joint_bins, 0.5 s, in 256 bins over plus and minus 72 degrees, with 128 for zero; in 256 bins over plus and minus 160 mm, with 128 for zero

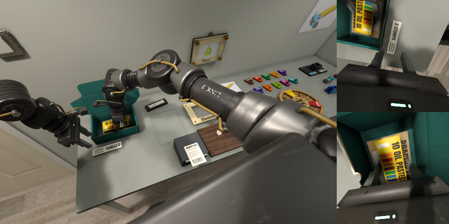R joints 83 -7 -121 48 -48 19 -109, 620 24 34, 3 26 -97, 99 -12 0, 69. L joints 103 23 -128 101 -42 11 -108, 520 140 126, -3 -26 -97, -99 11 0, 46. Torso joints 760. Base. Head -26 52. Camera 118 -33 669, 56 -27 -78, -44 -90 0

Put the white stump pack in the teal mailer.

141 134 135 144 120 127 134 159 120 120 129 123 130 122 131 106 128 128 128 128 128 128
